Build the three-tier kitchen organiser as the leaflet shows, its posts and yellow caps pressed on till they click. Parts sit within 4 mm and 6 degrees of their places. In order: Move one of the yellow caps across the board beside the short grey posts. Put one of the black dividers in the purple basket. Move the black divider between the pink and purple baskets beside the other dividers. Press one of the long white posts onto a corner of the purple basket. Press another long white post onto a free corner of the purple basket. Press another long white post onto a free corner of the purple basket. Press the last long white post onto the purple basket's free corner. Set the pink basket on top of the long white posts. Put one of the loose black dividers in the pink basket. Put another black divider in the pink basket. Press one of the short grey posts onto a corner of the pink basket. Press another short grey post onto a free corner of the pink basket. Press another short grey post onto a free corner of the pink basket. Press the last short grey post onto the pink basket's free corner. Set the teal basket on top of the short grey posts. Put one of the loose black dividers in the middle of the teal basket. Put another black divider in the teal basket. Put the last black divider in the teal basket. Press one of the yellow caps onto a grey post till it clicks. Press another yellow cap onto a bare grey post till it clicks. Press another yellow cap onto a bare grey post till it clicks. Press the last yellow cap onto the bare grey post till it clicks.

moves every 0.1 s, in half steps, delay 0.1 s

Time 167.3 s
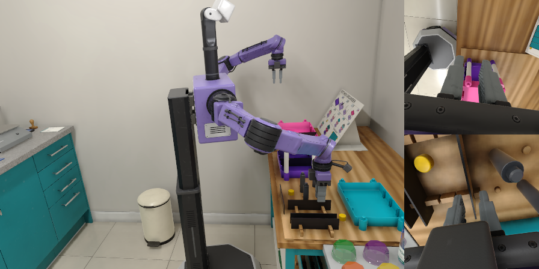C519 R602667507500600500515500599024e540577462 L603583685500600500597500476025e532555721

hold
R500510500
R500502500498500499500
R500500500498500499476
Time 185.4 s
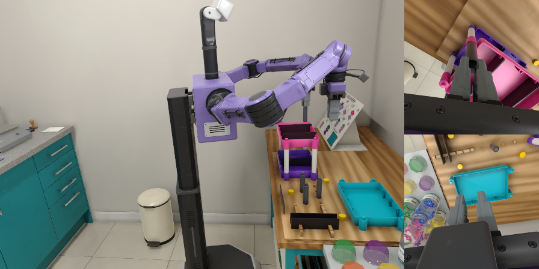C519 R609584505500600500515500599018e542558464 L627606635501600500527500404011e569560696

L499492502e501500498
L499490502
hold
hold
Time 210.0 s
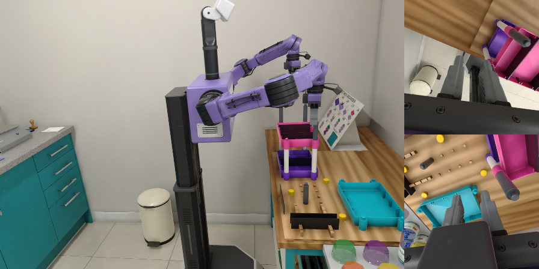C519 R607606549500600500534500594027e555553480 L619583663500600499508499400025e558560712

R444578394e423554415
R447584401e419556422
R450592407e423556436
R457606420e434558450
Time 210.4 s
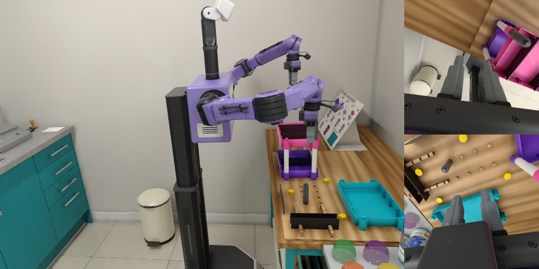C519 R598619533500600500534500594027e542562467 L619584663500600499508499400025e558560712

R465616434e442556460
R476622453500500500500e460554474
R483618468
R489600483
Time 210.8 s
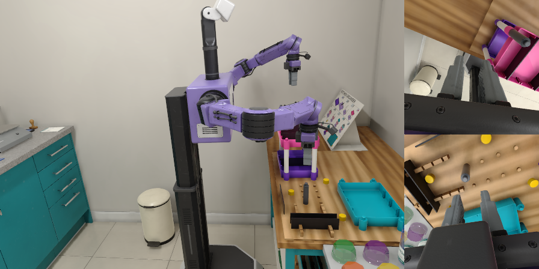C519 R593638522500600500534500594027e535571462 L619583663500600499508499400025e558560712

R495574493
R499544497
hold
hold
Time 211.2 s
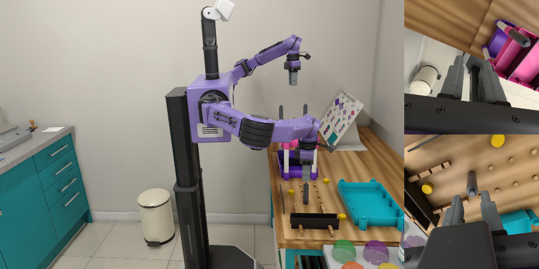C519 R592650520500600500534500594027e535574462 L619583663500600499508499400025e558560712

hold
hold
R500512500
R499526502
R499534502
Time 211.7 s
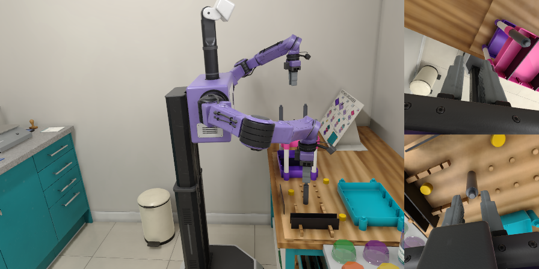C519 R592652520500600500534500594027e535574462 L619583663500600499508499400025e558560712

R499534502
hold
R500512500
hold
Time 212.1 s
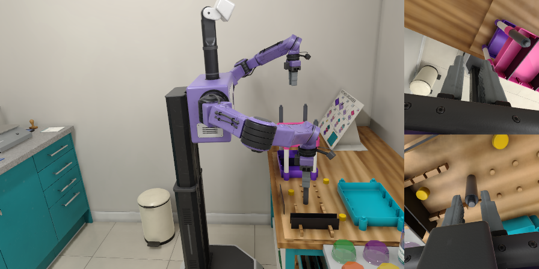C519 R592656521500600500534500594027e536576463 L619584663500600499508499400025e558560712

R500500500500500500472
R500500500
hold
hold
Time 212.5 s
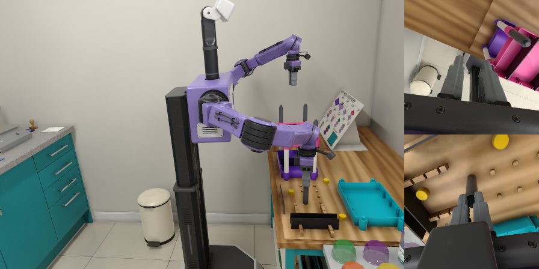C519 R592656521500600500534500594010e536576463 L619583663500600499508499400025e558560712

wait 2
R500478500
R500452500e491488495
R499414506e491476495
R499390515
